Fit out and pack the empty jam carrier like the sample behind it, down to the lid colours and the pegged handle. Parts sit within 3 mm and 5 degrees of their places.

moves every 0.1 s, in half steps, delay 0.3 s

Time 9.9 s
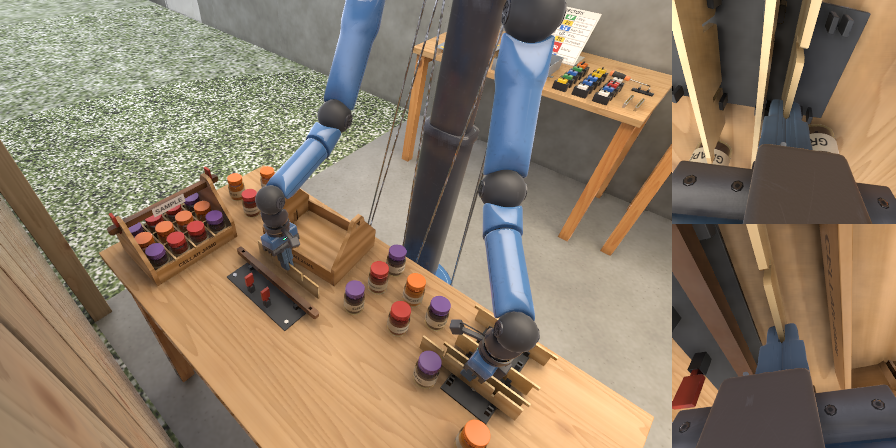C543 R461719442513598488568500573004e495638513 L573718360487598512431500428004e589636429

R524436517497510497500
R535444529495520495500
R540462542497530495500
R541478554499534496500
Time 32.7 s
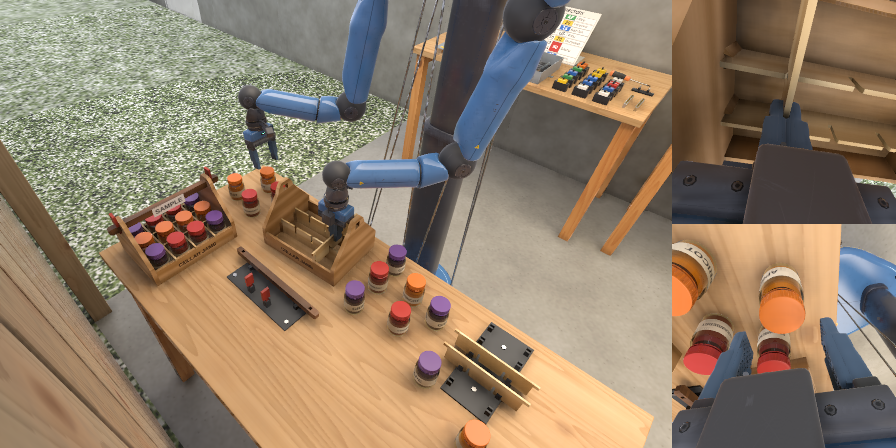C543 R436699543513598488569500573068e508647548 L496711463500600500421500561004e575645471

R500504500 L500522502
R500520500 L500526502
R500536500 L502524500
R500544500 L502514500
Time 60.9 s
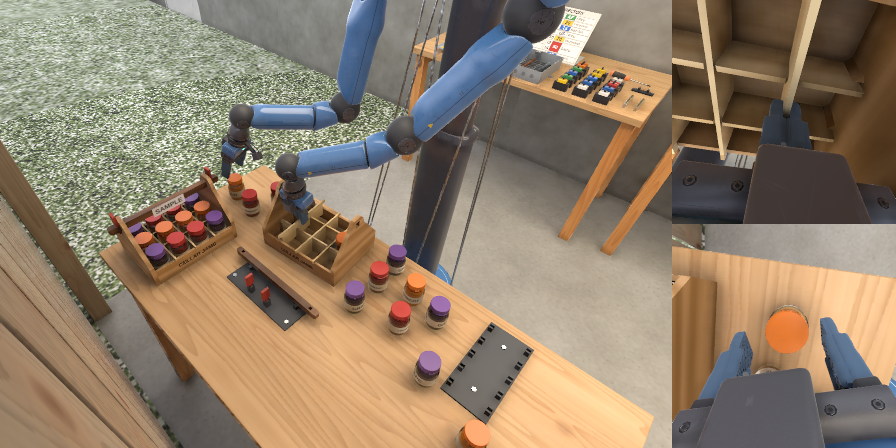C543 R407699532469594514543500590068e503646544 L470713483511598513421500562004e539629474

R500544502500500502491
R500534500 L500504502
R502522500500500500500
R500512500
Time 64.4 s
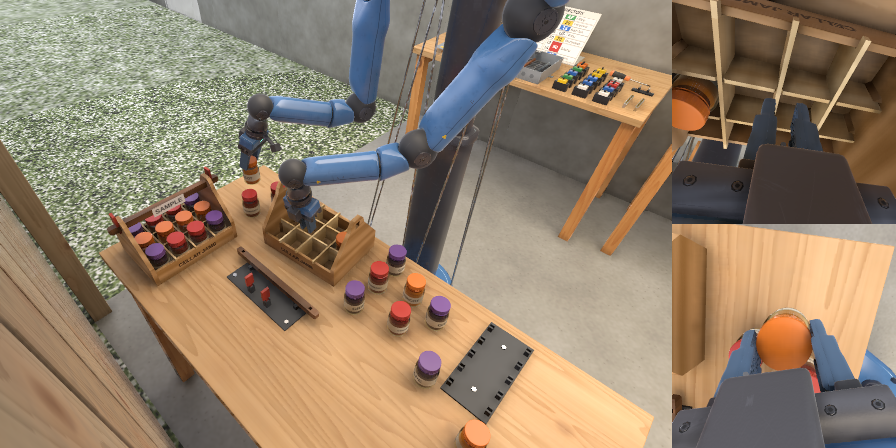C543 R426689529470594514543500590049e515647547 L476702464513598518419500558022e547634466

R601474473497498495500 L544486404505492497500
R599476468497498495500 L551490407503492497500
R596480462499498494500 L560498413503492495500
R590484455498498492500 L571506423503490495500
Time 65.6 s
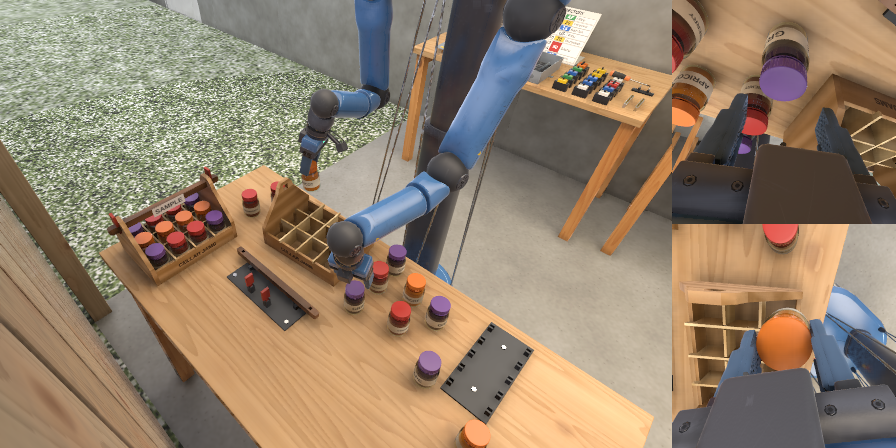C543 R474678504477597510539500592049e528645564 L509699414515594531410500543068e562637447

R467526452502500508500
R477516470501500506500
R489508486501500504500
hold
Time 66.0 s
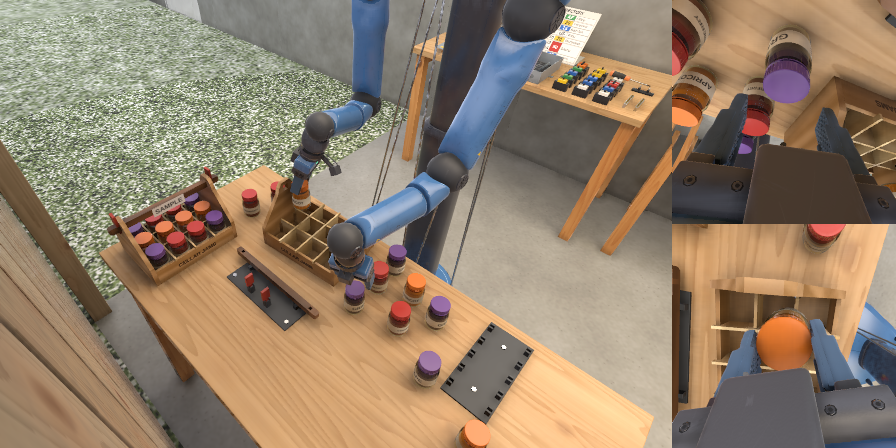C543 R467685490471595513539499592049e520647553 L509699414515594531410501543068e562637446

R500500500
hold
hold
R497514505
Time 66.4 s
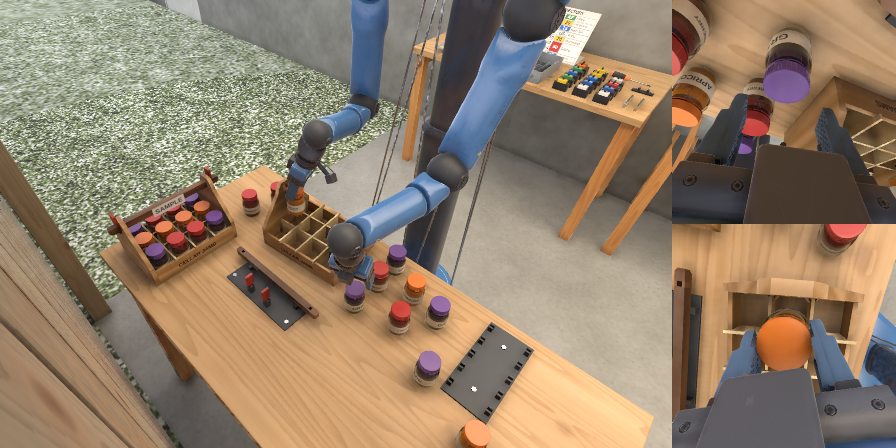C543 R465686487468594513540500592049e518647549 L509699414515594531410501543068e562637446

R492530510
R492544512
R494552510 L500504502
R497560505 L500520502
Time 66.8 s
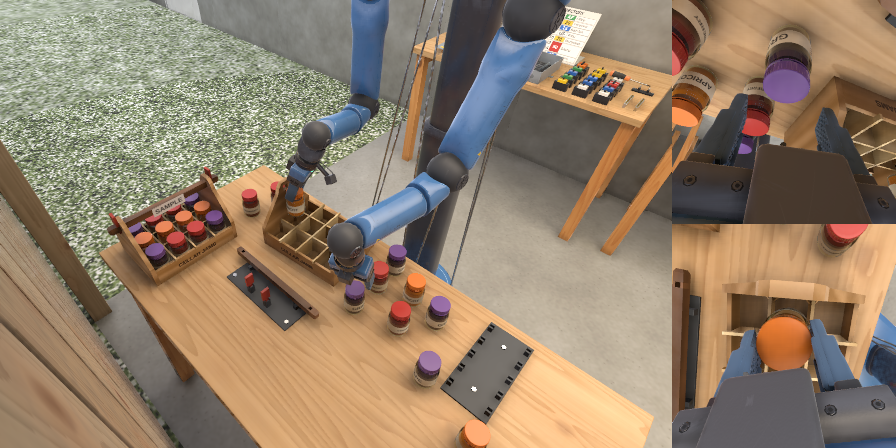C543 R464688487469594514539500592049e518647549 L509699414515594531410501543068e562637446

R500560500 L502536502
R500548500 L502544500
R500534500 L500546500500500502491
R502526500 L500536500
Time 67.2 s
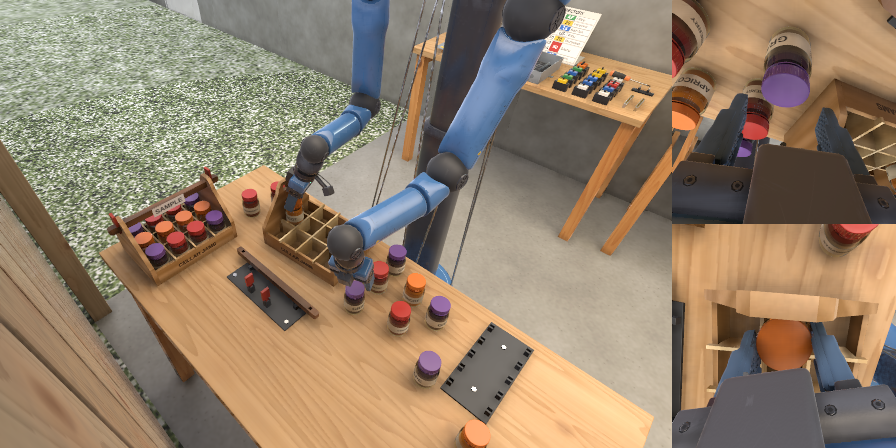C543 R463701489469594514540500592049e519647551 L509701414515594531410501543068e562637446

R502518500 L502522500
R502510500 L500510500
R500502500
hold
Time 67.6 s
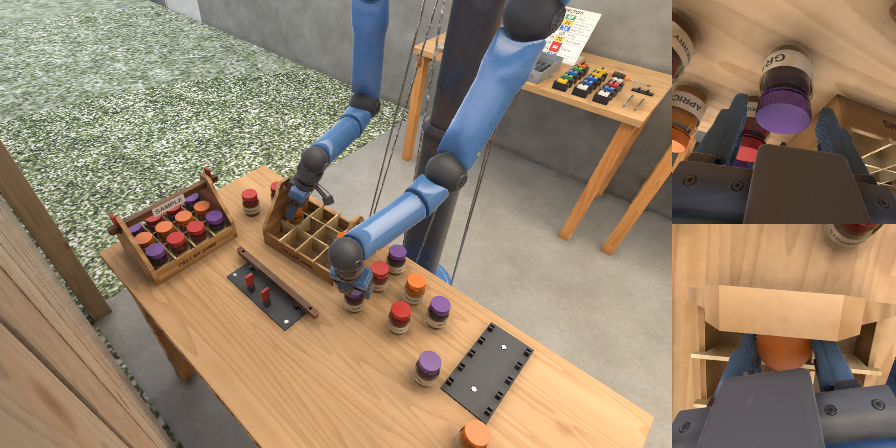C543 R463708489469594514540500592049e519647551 L509710414515594531410500543067e561637445

R500504500500498500510 L500502500500500500479
R500504500500498500507
hold
hold
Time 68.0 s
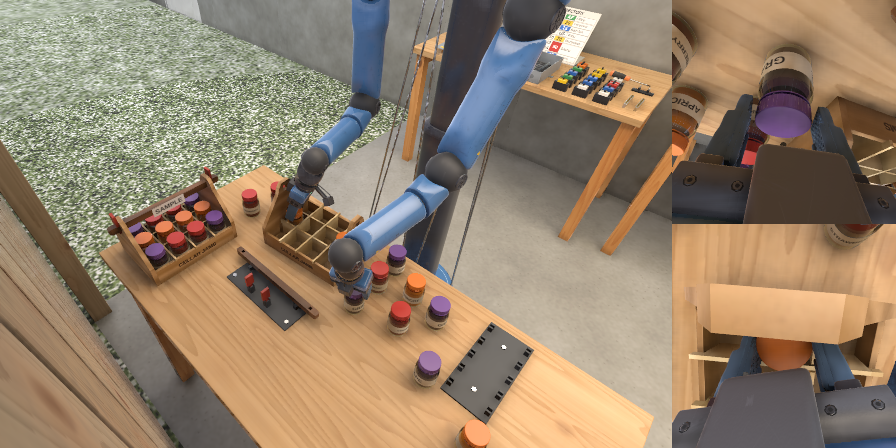C543 R463708489468594513539500592049e519647551 L509710414514594531410500543052e561636445

R500500500 L500500500
R500484500 L500486500
R502466502 L497466503500498500500
R508446500500500498500 L482444510498490500500
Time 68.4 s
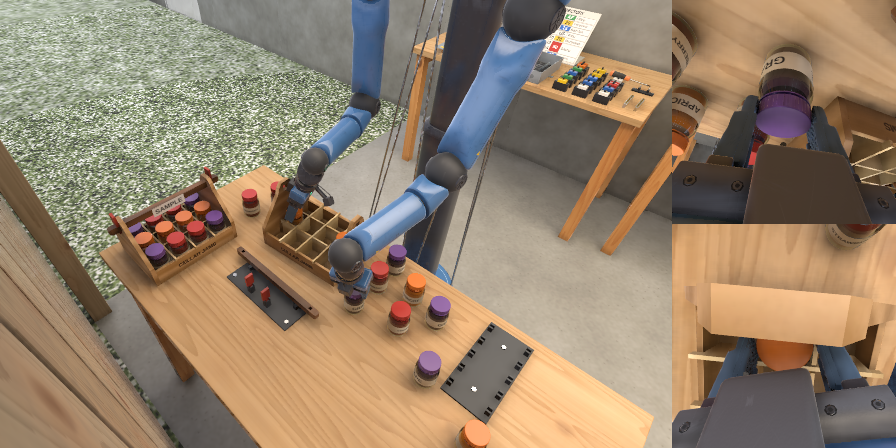C543 R463709489468594513539500592056e519647551 L509710414514594531410500543049e561636445

R512432499499498496511 L466428522496480501500
R515424503499494494500 L450426534496472501500
R514424509499490494500 L440434542496468501500
R500432516499486494500 L433444550496464501500
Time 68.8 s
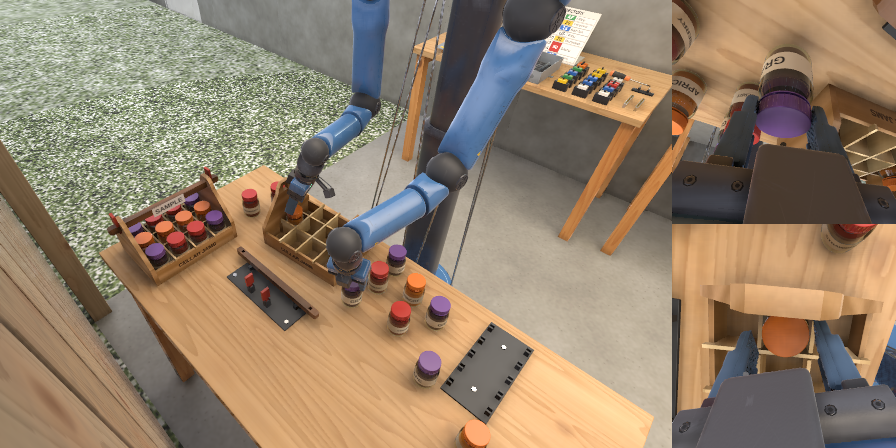C543 R464699488469594513538500592056e519647552 L506701416512594530407500538049e562637446

R479444523499484494500 L435454556498464500500
R454456533499484494500 L436468563502464500500
R437466539499480494500 L436480570504462501500
R427486539499478496500 L435490576504462501500
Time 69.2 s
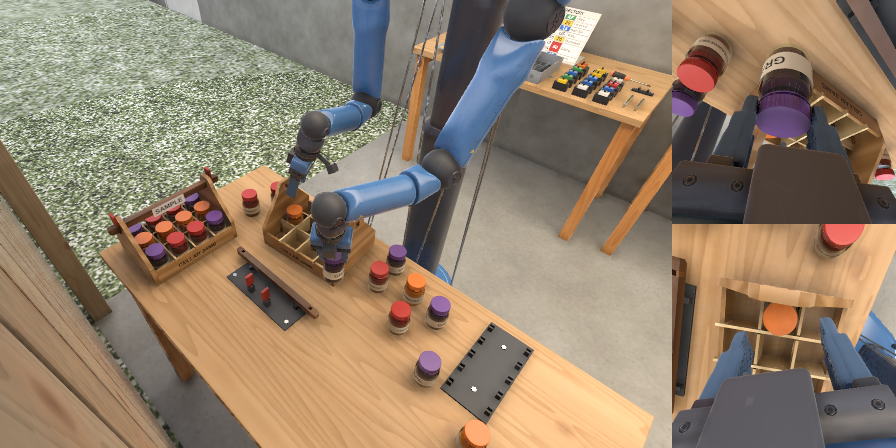C543 R465683491473596509530500595067e520647553 L493687426504596529401500513049e559637450

R422506538499476496500 L436494582504464501500
R420530538501474496500 L439498585504464501500
R422550536501474496500 L439500585502462502500
R427562531501474496500 L439500585502462502500
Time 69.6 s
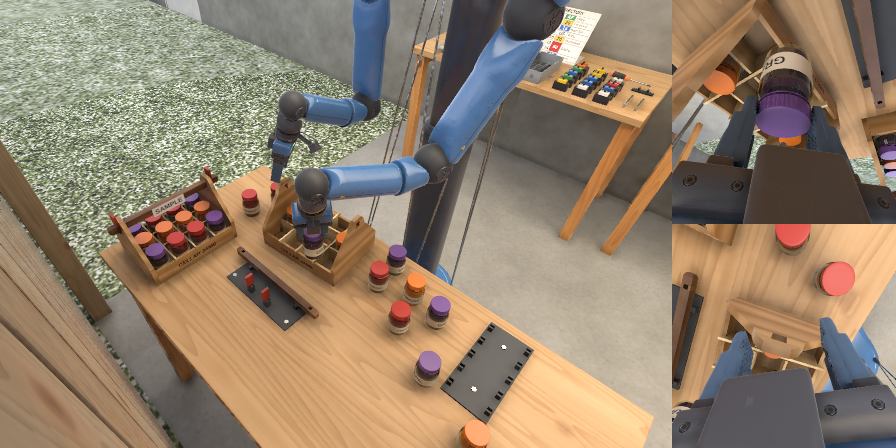C543 R450677499476597503515500599067e519647550 L478683442495595532401500485049e555636454

R432568526501474496500 L441498583502464502500
R443566521501478496500 L447496575500468500500
R454558516502482498500 L455496563500472500500
R470540511500488498500 L469498544500480502500
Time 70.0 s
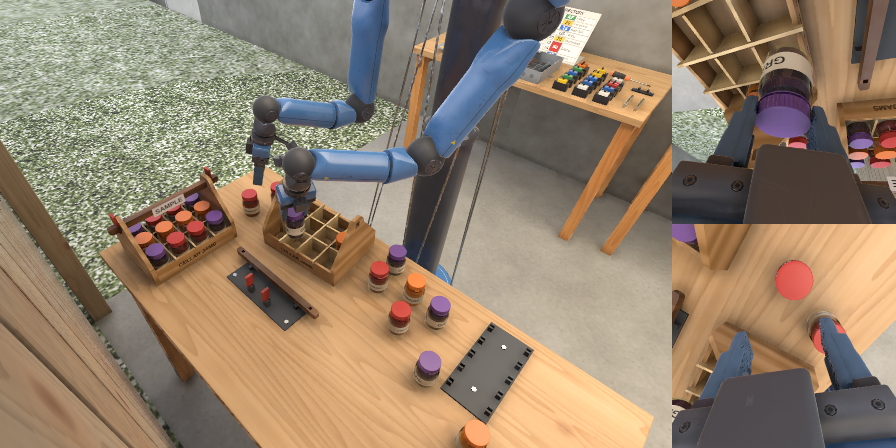C543 R433688507480598499494500600067e514647546 L465682461486594531409500458049e551636461

R483524506500492500500 L483498526500486502500
R495512503 L494498512
hold
hold
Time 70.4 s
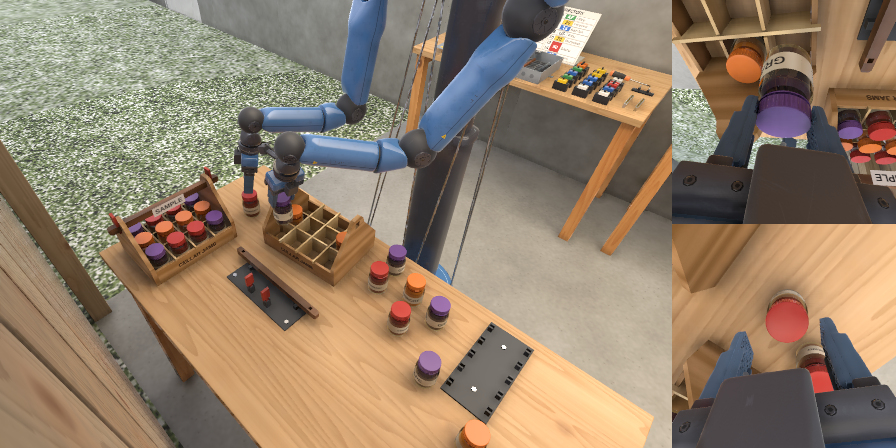C543 R424698510483598497482500598067e508647544 L456682473480594528419500442049e547634466

hold
hold
hold
R500502500 L495512503
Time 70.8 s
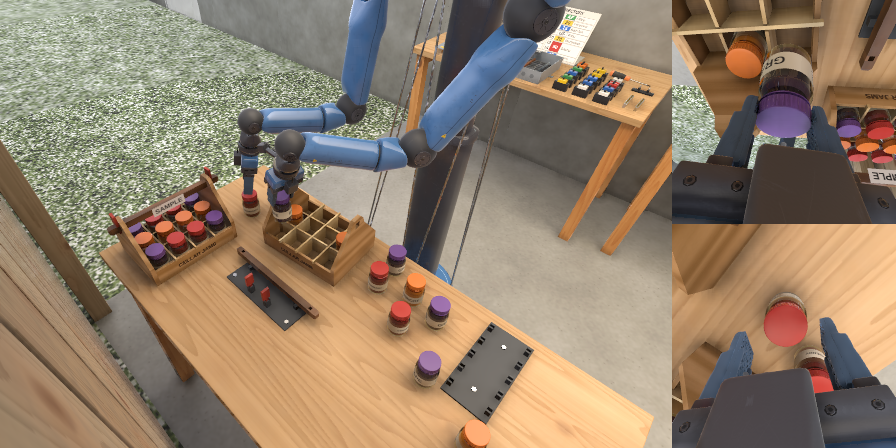C543 R424699510482598497481500598067e508647543 L455682474479594527420500440049e547634467

L489524507
L488536509
L489546507
L495556503
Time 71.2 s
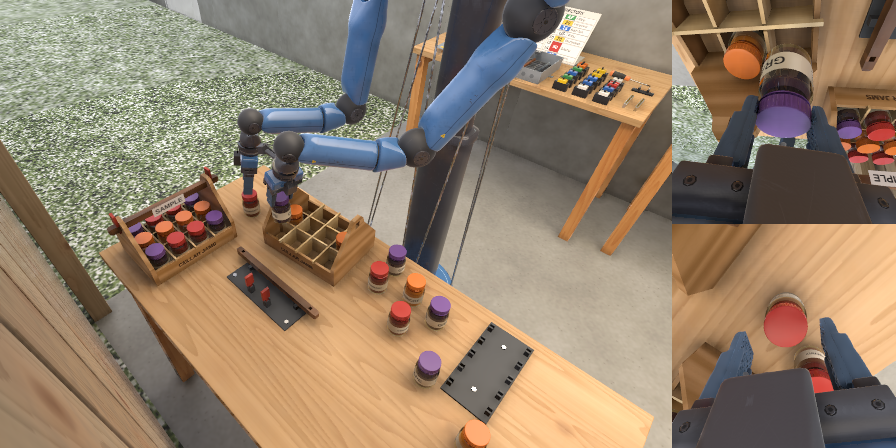C543 R424699510482598497481500598067e508647543 L455684475480594527420500440049e546634467

R500504500 L498564500
R500518500 L500562500
R500534500500500498500 L502554500
R500544502 L502542500
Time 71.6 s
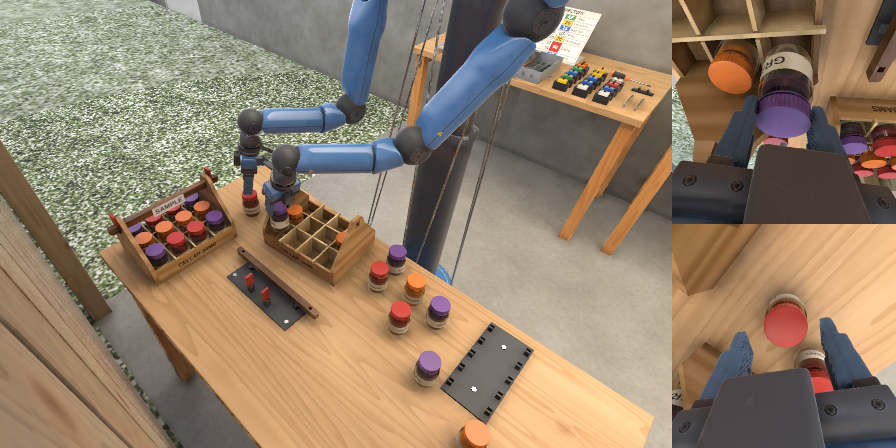C543 R424699510482598497481500598067e508647543 L452695476480594527420500440049e544632468

R500544502500500500491 L502530500
R500534500 L500520500
R500522500 L500516500
R502512500
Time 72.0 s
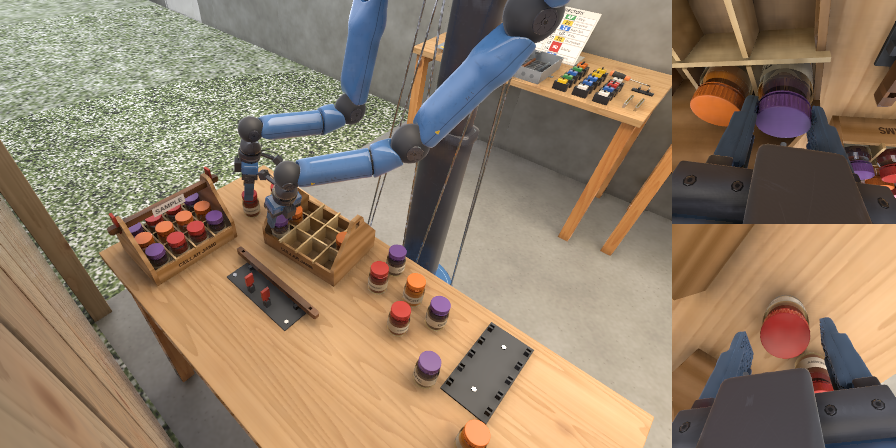C543 R424707510483599497481500598067e507647543 L453706476480594527420500440049e542631467

L502502500
hold
R500500500500500500480 L502504502500500498510
L502504502500500498508
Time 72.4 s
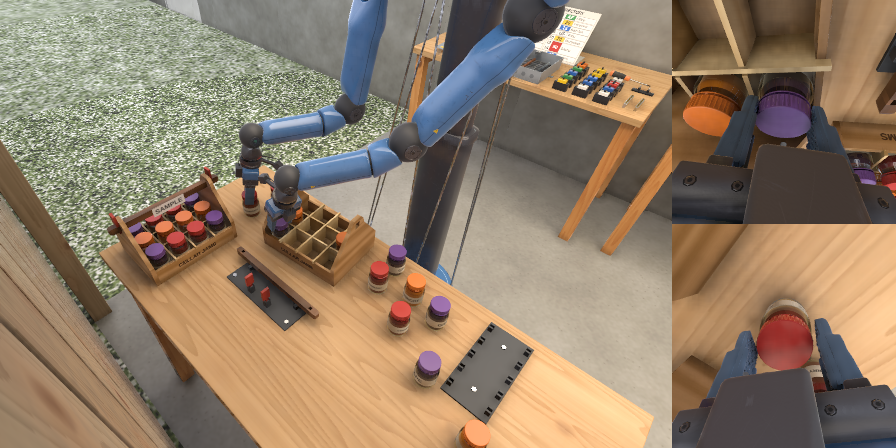C543 R424711510483599497481500598058e507647543 L452708476479594527420500440049e541630467

hold
hold
L500502500
hold
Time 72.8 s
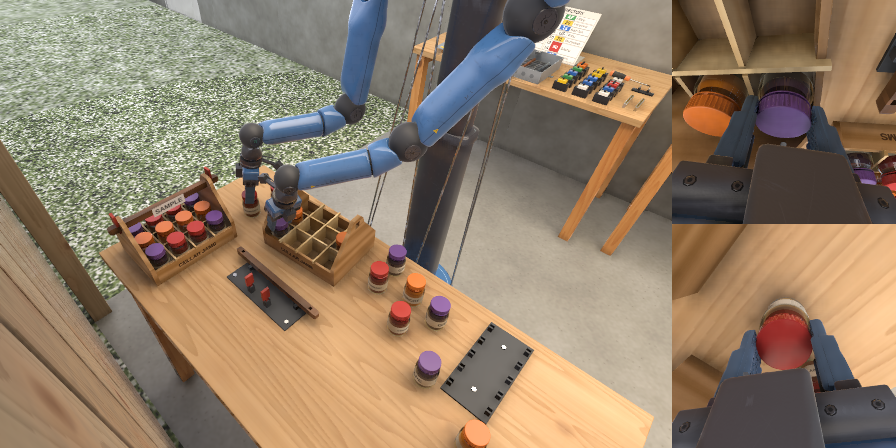C543 R424711510483599497481500598049e507647543 L452708476479594527420500440051e541630467

R500498500 L500498500
R500486500 L500484500
R501468496 L502470500
R505450478500502502500 L503464495
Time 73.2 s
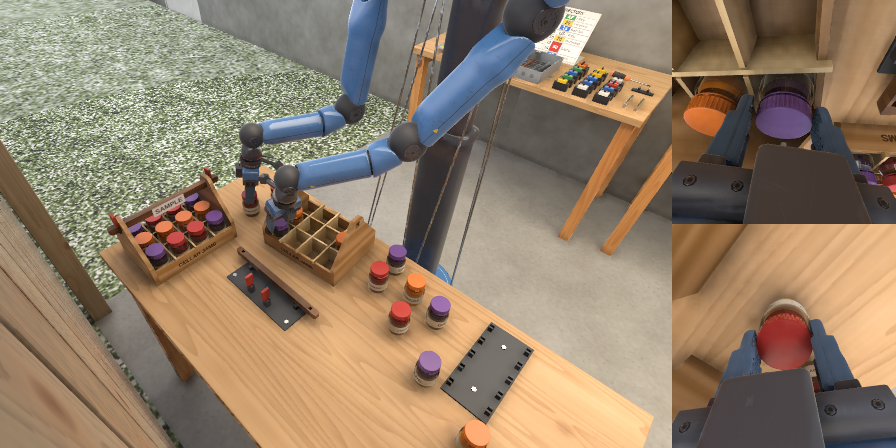C543 R424711510483599497481500598049e507647543 L453708476480594527420500440057e540629467

R511438457498502502500 L510464488
R515432437499502504500 L528472469498502498500
R518432426499504504500 L545480447497502497511
R523434421499504504500 L558484432495502497500
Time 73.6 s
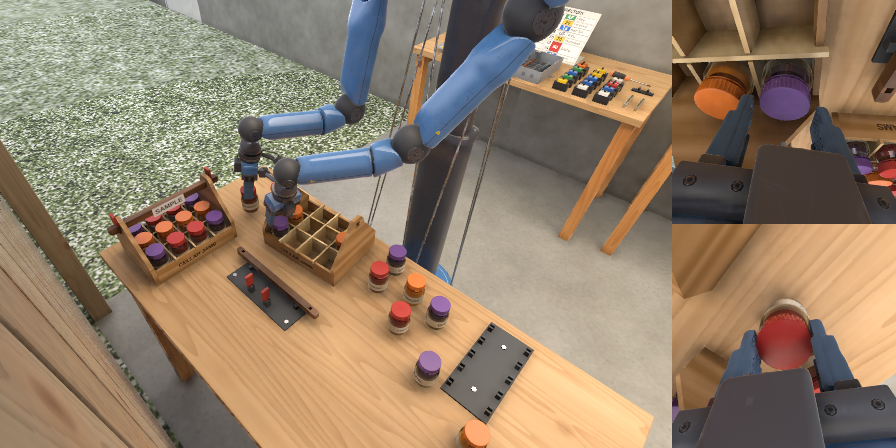C543 R424702507483598497482500598049e507647543 L453701475480594527420500440057e543631467

R527436418499502504500 L566488422495502495500
R537444418499502504500 L570490421495504495500
R548452422 L570490421493504495500
R560468431 L570492421493504495500
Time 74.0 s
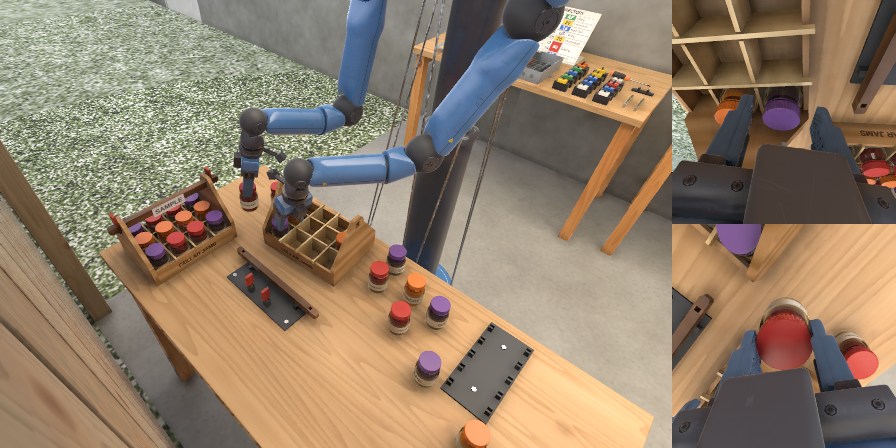C543 R429687491479598497485500599049e505646539 L464697463482595524419500441057e551636465

R571484441 L570494421493504495500
R586502452500502498500 L572496420492502494500
R594516463499504494500 L572496420492502494500
R588522474500502492500 L573498422493504495500
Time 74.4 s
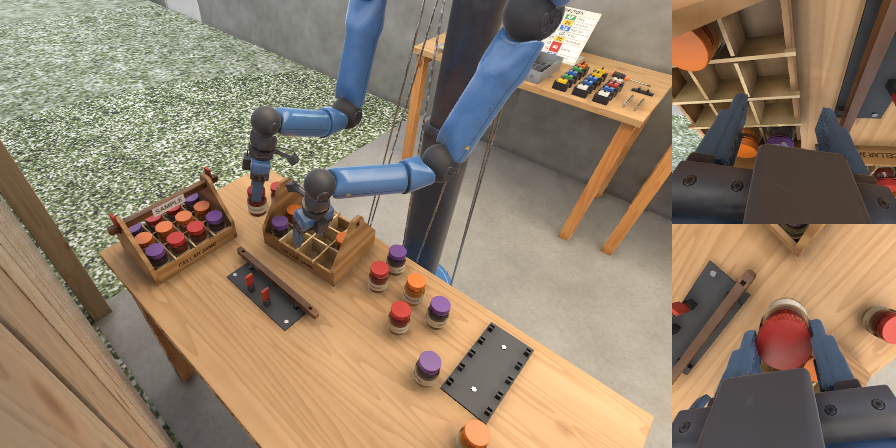C543 R440678474477597497486500599049e504645533 L479694445486597521418500443068e562641461

R574522483501500494500 L575500424491504496500
R553516490501502496500 L578504427490504494500
R532512495499502496500 L578506429490504492500
R514506499 L581512433490506492500
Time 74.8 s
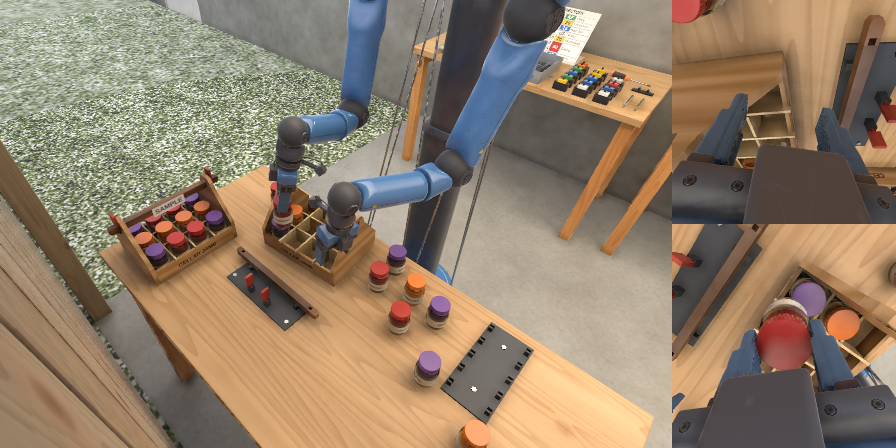C543 R460681466481598498487500599049e509646534 L496693427490598516416500445068e569643459

L584516436488506492500
R500500500 L589518441488504492500
L588520445490504494500
L579518451491504496500
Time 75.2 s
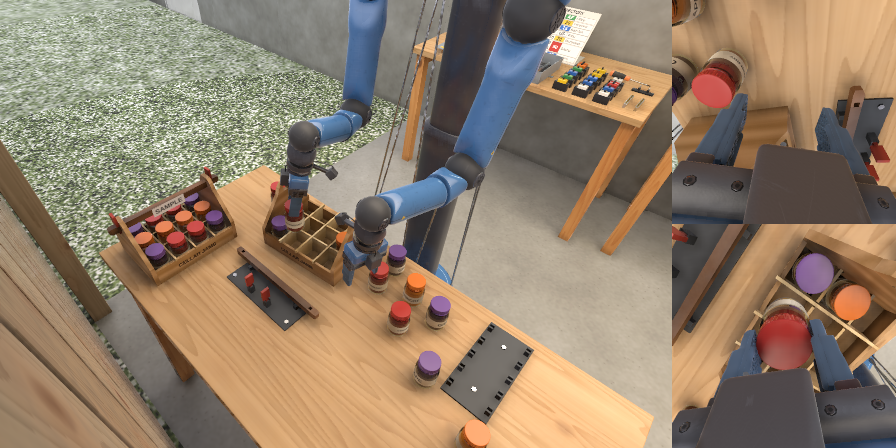C543 R466683465483598498488500599049e511646535 L513694412495599509414500449068e576644458

L565516459493504495500
L545512473495502497500
L527508484495502497500
L511504493
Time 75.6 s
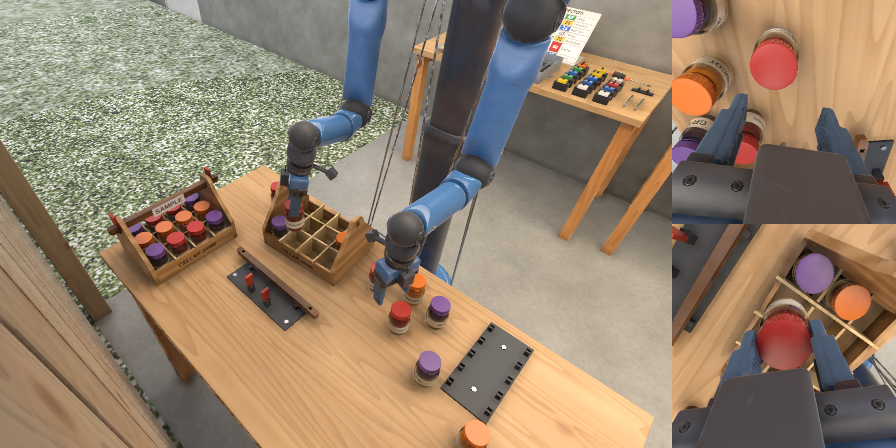C543 R466683465483599498488500599049e511646535 L532698400499600502413500451068e584646460

hold
L500502500
hold
hold
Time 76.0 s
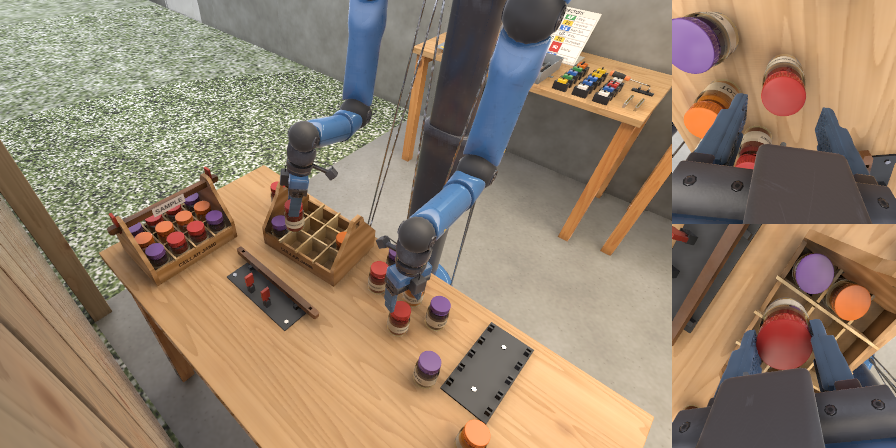C543 R466683465483599498488500599049e511646535 L537699397500600500412500452068e585646461

hold
hold
L502502500
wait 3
R502516502
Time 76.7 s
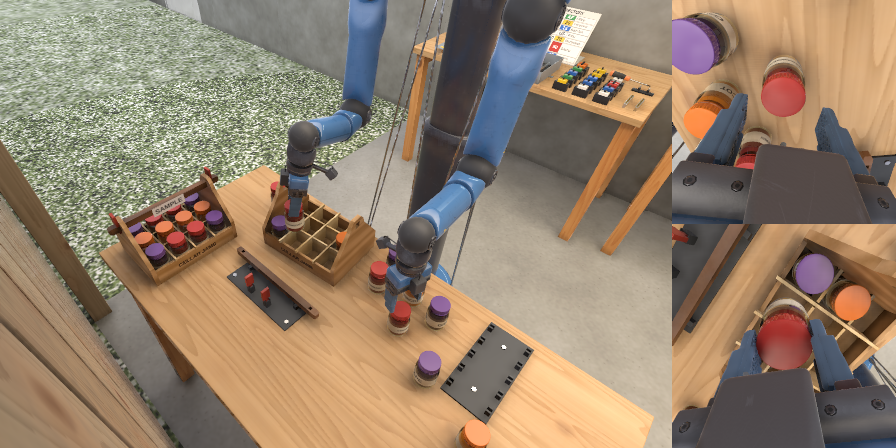C543 R466683465483598498488500599049e511646535 L537699397500600500412500452068e585646461

R502536502
R502554502
R502566502 L500504502
R500572502 L500518502
R500568502 L500534502
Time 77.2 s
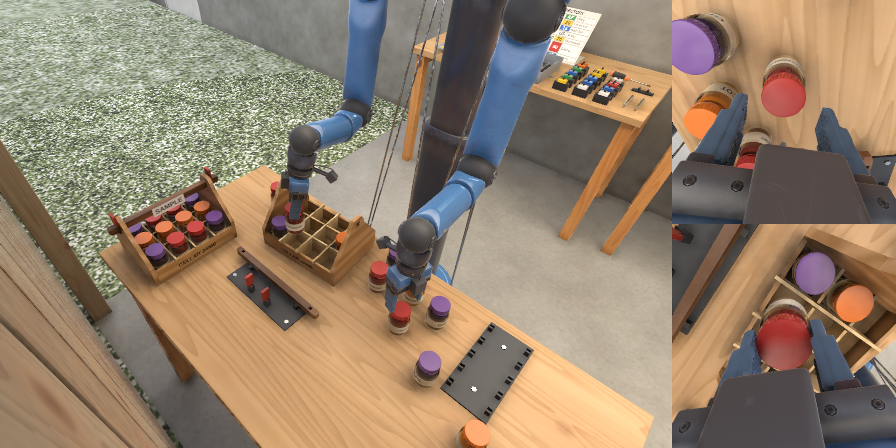C543 R466687465483598498488500599049e511647536 L537699397500600500412500452068e585646461

R500550500 L502544500
R502534500 L502546500500500502490
R502524500 L500534500
R500518502 L500522502500500500500
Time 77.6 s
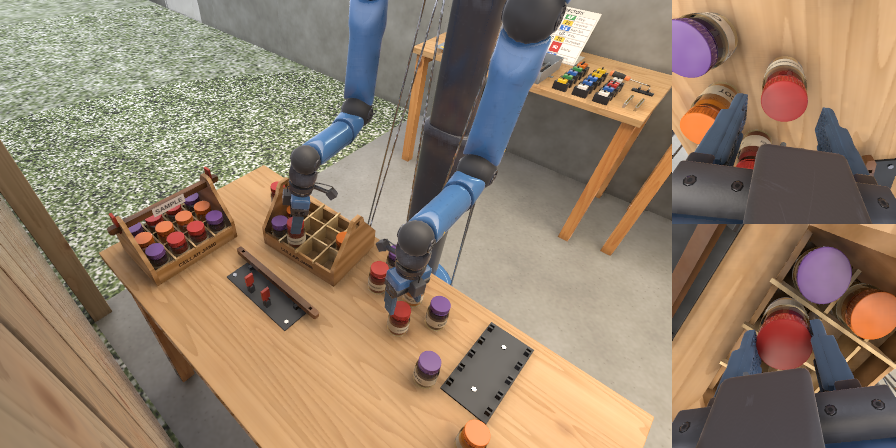C543 R466702465483599498488500599049e512647538 L537703397500600500412500452068e586646461

R500510502
L500504500
hold
R500502500502500500510 L500502500500500500480
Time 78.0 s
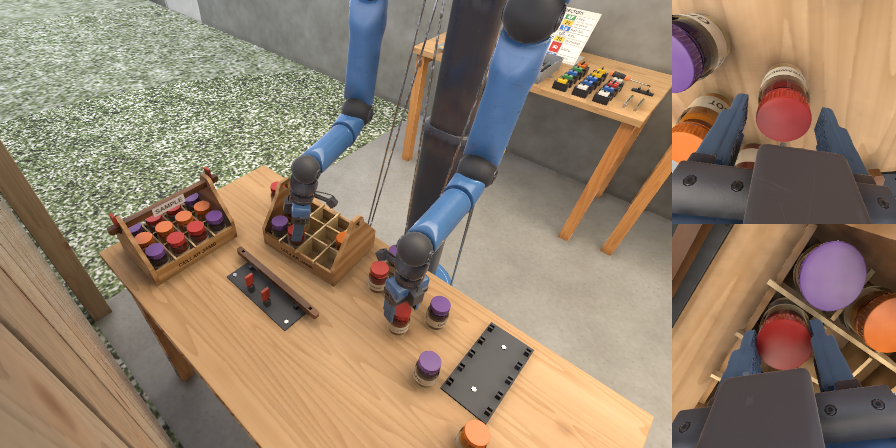C543 R466708465483598498488500599049e512647538 L537710397500600500412500452060e586646461

R500502500502500500508
hold
hold
hold
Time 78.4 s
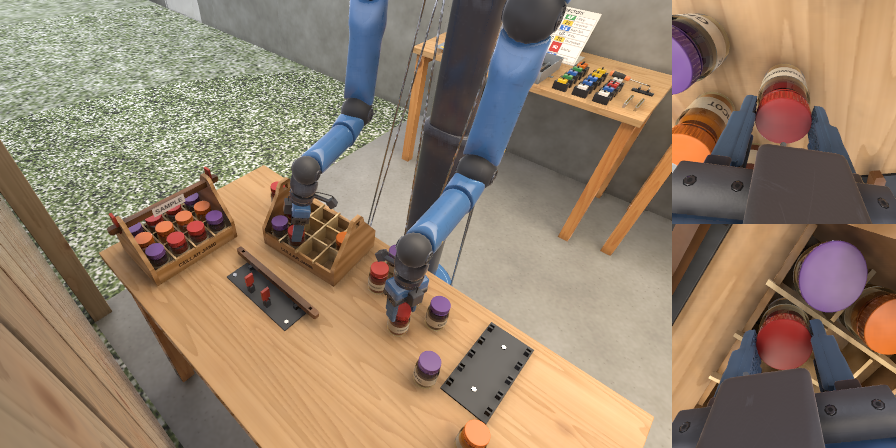C543 R466709465483599498488500599049e512647538 L537710397500600500412500452050e585646461

hold
R500492500 L500492500
R500476500 L500476502
R498462500 L489462507
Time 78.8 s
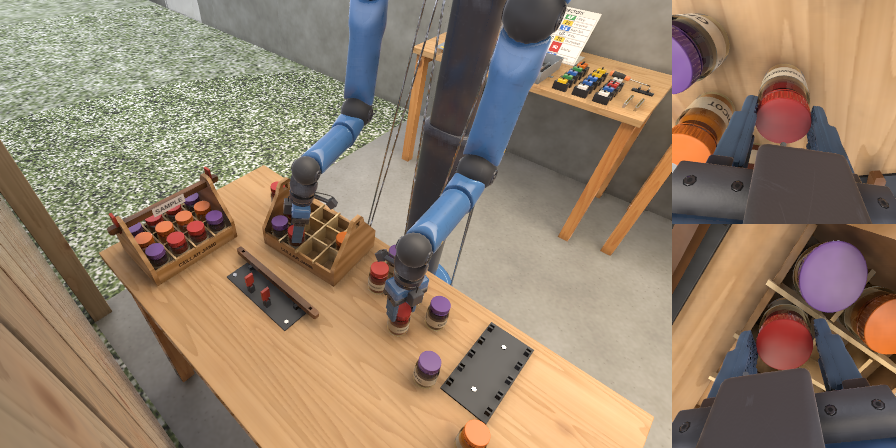C543 R466709465483599498488500599057e512647538 L537710397500600500412500452049e585646461

R492454502500498500500 L473452516
R475448506500496500511 L453446527
R450444513500496498500 L433448540500502500500
R433446523500494498500 L419454549
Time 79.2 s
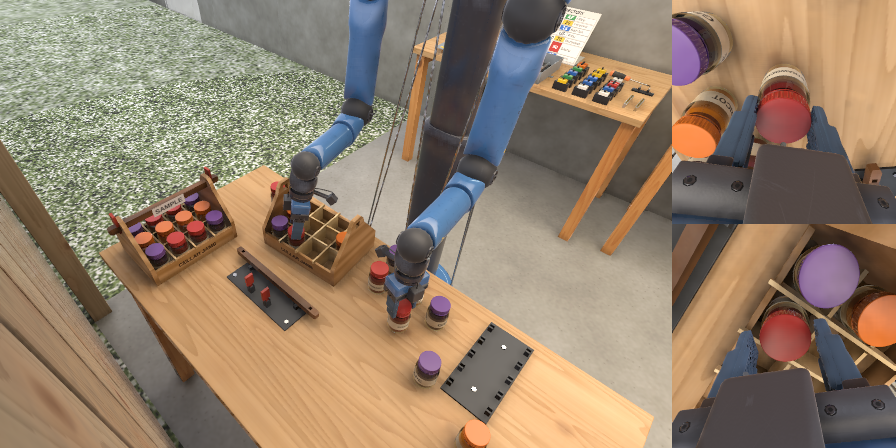C543 R466704465483599498488500599057e512647538 L536706398500600500412500452049e586646461

R427452533502494498500 L413458552500502500500
R432464546502496498500 L416462554498504500500
R444478560 L416466554498504500500
R459492575500498502500 L419468559500504500500
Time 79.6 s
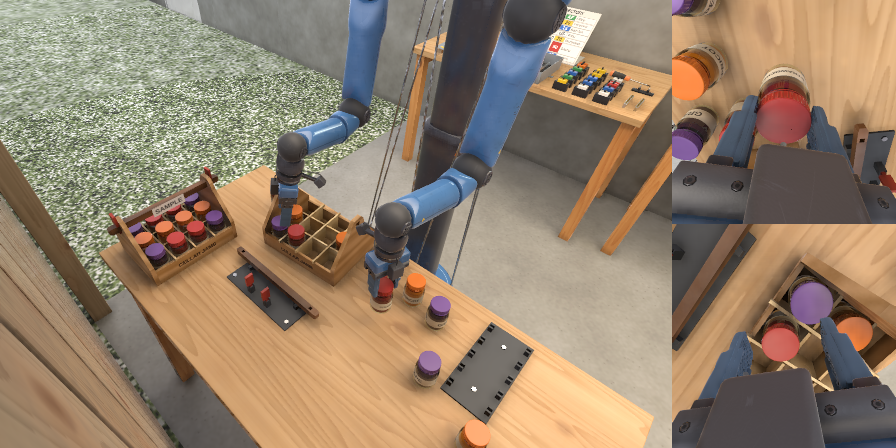C543 R456691468484599497485500599068e509646536 L523694406500600500412500453049e581646460

R471506591 L420470563500504500500
R481518599500502502500 L423474568500504500500
R492526600 L426478574500504500500
R501534598500502502500 L436488582500506500500
